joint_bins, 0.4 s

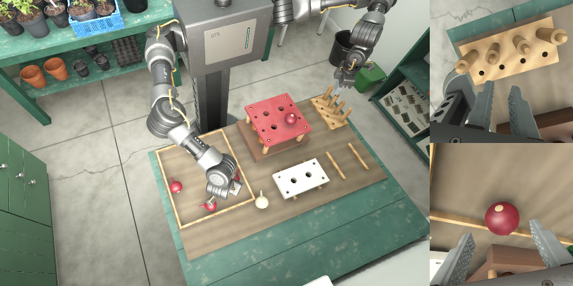R joints 97 16 -122 59 -62 50 9, 592 -167 83, -32 39 -87, -77 -63 0, 68. L joints 128 64 -125 128 -81 12 30, 391 421 169, -1 0 -100, 87 -50 -1, 19. Torso joints 780. Base. Camera 910 -359 1068, -45 17 -88, 36 93 0

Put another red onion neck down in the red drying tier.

121 130 133 132 132 119 132 159 128 128 128 128 128 128 128 45 128 128 128 128
